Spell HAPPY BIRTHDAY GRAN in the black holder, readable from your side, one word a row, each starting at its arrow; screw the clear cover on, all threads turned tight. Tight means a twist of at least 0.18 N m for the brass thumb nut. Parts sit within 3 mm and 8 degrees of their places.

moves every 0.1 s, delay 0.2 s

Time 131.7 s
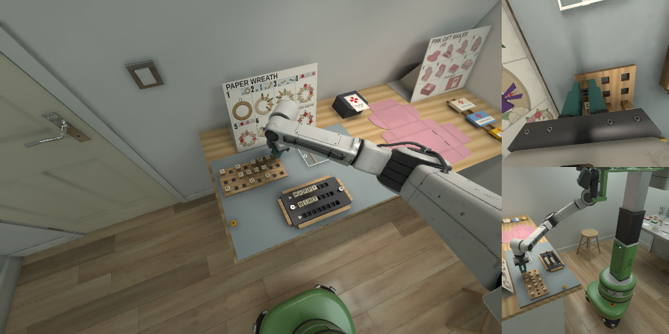C561 R526651354500600500535500406017e587578295 E480561

R523469472e534496483
R531483461e539504471
R535493457e539507463
R536499456e538507459
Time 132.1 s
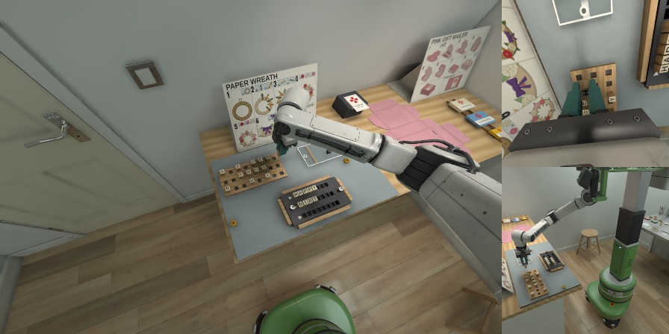C561 R532637345500600500535500406017e600576289 E480561

R536501455e536506457
R536501455e535503455
R536500455
R536502456
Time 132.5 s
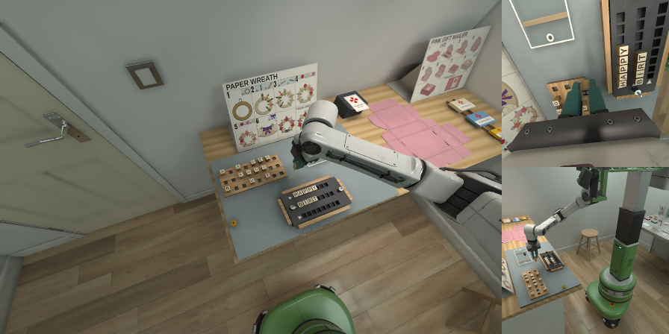C561 R547636328500600500535500406017e615578271 E480561

R535506456
R529513464
R519522476
R509525488
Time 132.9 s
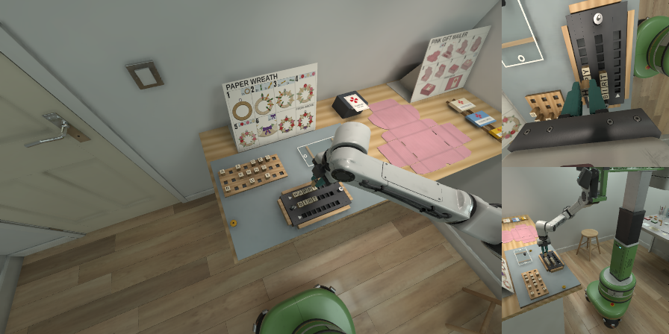C561 R561637310500600500535500406017e627577252 E480561

R503522495
R501515499
R500509500
R500504500
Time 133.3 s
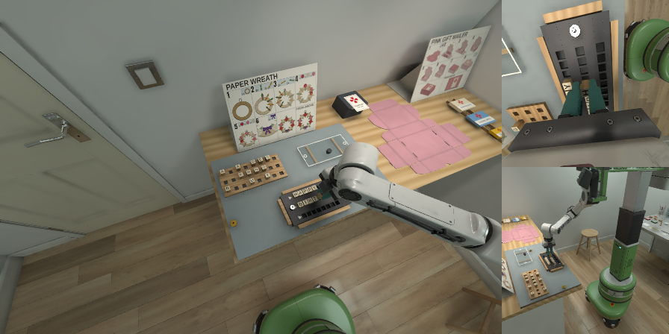C561 R565646305500600499535499406017e627578248 E480561

hold
hold
hold
hold
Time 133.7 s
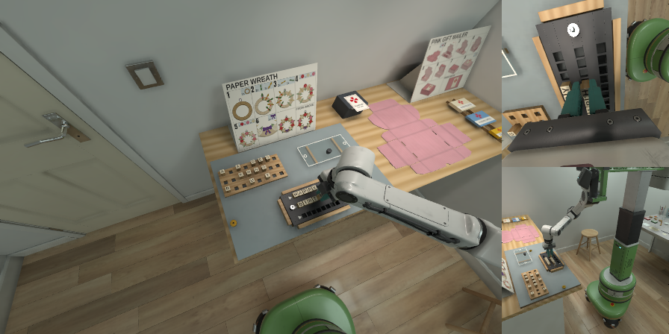C561 R565648305500600500535500406017e627579248 E480561

R500500501
R500501501
R500503500
R500507500
R500510500
R500510500
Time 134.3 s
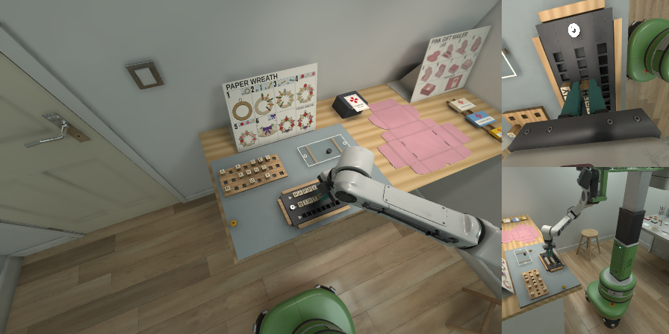C561 R565650306500600500535499406017e626579248 E480561

R500508499
hold
R500501500
hold
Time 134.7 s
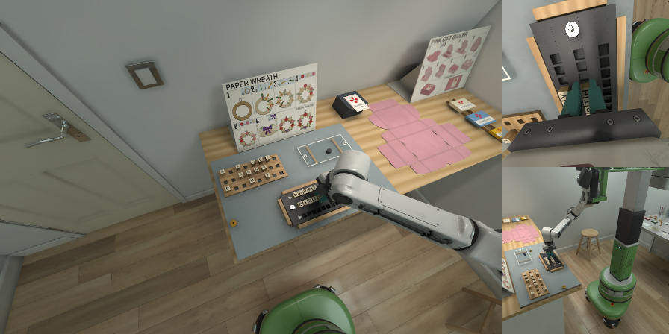C561 R565653306500600500535500406017e626580247 E480561

hold
R500500500501500500511
hold
R500500500500500500500
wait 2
